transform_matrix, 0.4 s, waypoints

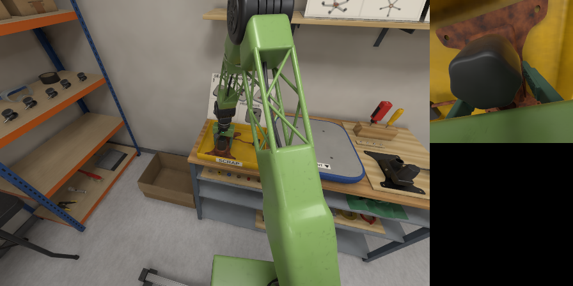R 749 236 827, 0 0 -100, 14 99 0, 77. Base. Camera 23 204 1534, 72 8 -69, 11 -99 0
matrix: -0.991 0.136 0.003 0.749 0.136 0.991 0.003 0.236 -0.003 0.003 -1.000 0.827; gripper: 0.077
base: 0.000 0.000 0.000

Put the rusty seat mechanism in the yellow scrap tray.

matrix: -0.990 0.140 0.000 0.750 0.140 0.990 0.001 0.236 0.001 0.001 -1.000 0.826; gripper: 0.067
base: 0.000 -0.001 0.000
